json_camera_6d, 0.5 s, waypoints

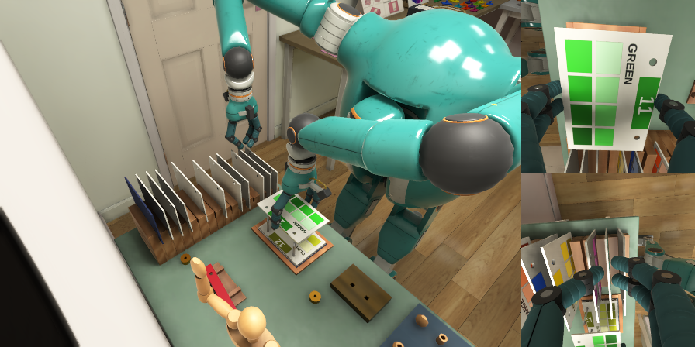R -47 -88 912, 2 74 68, 79 -43 44, 8, tips 0 -13 145, 12 12 147, -12 11 146. L 83 94 780, -3 75 66, -78 40 -49, 101, tips 0 61 146, 12 -57 147, -12 -57 146. Base. Camera 1472, -1 -73 -68
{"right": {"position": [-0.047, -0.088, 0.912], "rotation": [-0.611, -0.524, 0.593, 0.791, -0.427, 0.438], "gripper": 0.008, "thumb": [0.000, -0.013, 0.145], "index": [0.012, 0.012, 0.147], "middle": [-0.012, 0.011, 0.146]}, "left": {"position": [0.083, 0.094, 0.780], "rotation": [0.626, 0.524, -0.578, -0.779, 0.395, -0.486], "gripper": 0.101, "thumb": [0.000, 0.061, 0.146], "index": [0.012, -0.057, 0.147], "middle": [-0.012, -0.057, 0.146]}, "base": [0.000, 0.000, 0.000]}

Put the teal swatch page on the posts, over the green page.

{"right": {"position": [-0.048, -0.080, 0.921], "rotation": [-0.612, -0.525, 0.591, 0.791, -0.431, 0.435], "gripper": 0.007, "thumb": [0.000, -0.013, 0.145], "index": [0.012, 0.012, 0.147], "middle": [-0.012, 0.011, 0.146]}, "left": {"position": [0.087, 0.115, 0.800], "rotation": [0.633, 0.522, -0.572, -0.774, 0.433, -0.462], "gripper": 0.087, "thumb": [0.000, 0.055, 0.147], "index": [0.012, -0.052, 0.147], "middle": [-0.012, -0.053, 0.147]}, "base": [0.000, 0.000, 0.000]}
